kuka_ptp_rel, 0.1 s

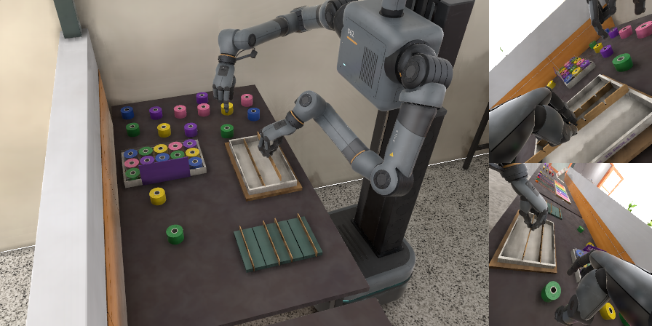R joints -5 66 -3 126 79 -63 -22, 464 -287 127, 0 -1 -100, 61 79 -1, 41, tips 17 7 124, 27 85 125, 6 44 75, -13 40 67. L joints 20 25 -74 121 -18 -88 73, 399 -44 61, 13 0 -99, -98 14 -13, 0, tips 16 -41 123, 24 -53 125, 6 -53 124, -13 -42 57. Torso joints 660. Base. Camera 864 1023 997, -25 -72 -65, -94 34 -1

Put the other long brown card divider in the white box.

R: GRIP(40.3)
L: PTP_REL {A1 -0.15, A2 0.03, A3 -0.01, A4 -0.08, A5 -0.05, A6 0.29, A7 0.18}
